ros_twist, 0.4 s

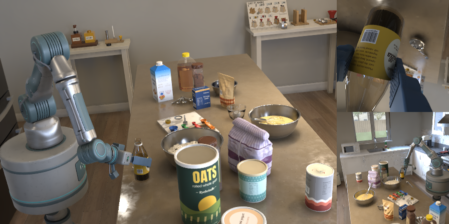R 433 -221 101, 48 68 -55, -82 58 0, 61. Base. Camera 593 -1586 853, -1 92 -39, 99 -3 -10

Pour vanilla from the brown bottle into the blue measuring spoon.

twist: {linear: {x: 0.026, y: 0.100, z: 0.136}, angular: {x: -0.18, y: 0.33, z: -0.51}}
gripper: {position: 0.050}
cmd_vel: {linear: {x: 0.000, y: 0.000}, angular: {z: 0.000}}
